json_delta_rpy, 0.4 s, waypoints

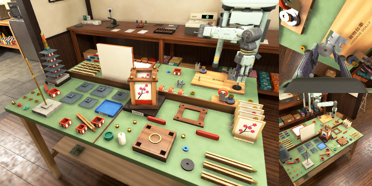R 735 14 107, 0 0 -100, -87 -49 0, 43. Base. Camera 1796 -100 642, -74 -38 -56, -43 90 -5

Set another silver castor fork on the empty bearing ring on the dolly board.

{"arm": {"position": {"x": -19.4, "y": 8.3, "z": -11.4}, "rotation": {"roll": 0.1, "pitch": 0.2, "yaw": 0.2}, "grip": 0.31}, "base": {"forward": -0.2, "left": 0.2, "turn_left": 0.0}}
